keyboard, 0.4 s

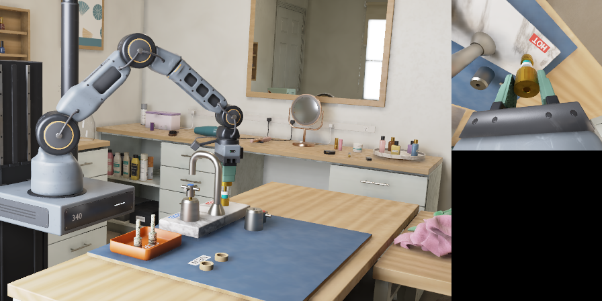R 17 336 1650, 0 100 -1, -32 1 95, 39. Base. Camera 470, 1 15 99, 100 -5 0

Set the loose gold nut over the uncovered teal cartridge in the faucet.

> f39 x10
